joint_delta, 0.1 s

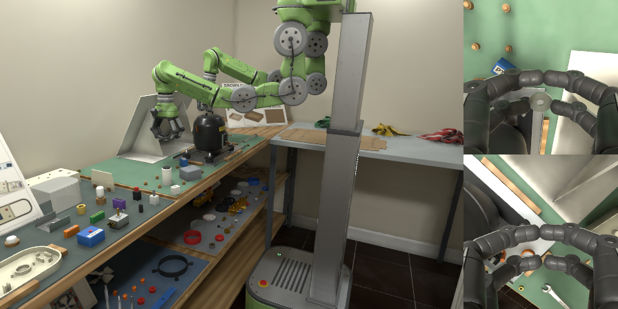R joints -23 -7 89 33 135 132 -158, 524 8 996, 13 12 -98, 70 -71 1, 0, tips 18 -7 130, 18 6 130, -18 11 129, -18 -7 129. L joints 17 -8 74 46 123 144 -71, 509 326 932, 1 1 -100, 100 5 1, 0, tips 18 9 130, 18 -4 130, -18 -19 131, -18 19 131. Torso joints 722. Base. Camera -214 1314 1248, 39 -87 -29, -91 -42 2

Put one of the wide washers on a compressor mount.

R500500499500501499500500t500501500i500497499m500500499r500500500 L445435536507529469349500t500498499i500503499m500503499r500497499 B500500500
